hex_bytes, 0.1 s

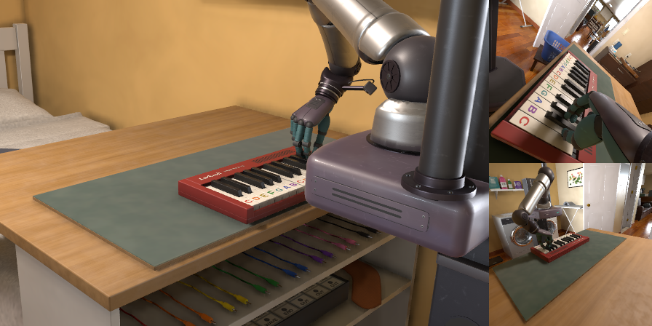R 174 435 1365, -4 100 1, -72 -2 -70, 17, tips 15 30 124, 23 63 125, 6 62 125, -10 41 66, -22 39 59. Base. Camera 496, 1 32 95, 100 -3 0

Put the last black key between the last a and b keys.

7FE8027D380981C7E8D9180184B8008077C08037F77847EA800800800800800800800800800
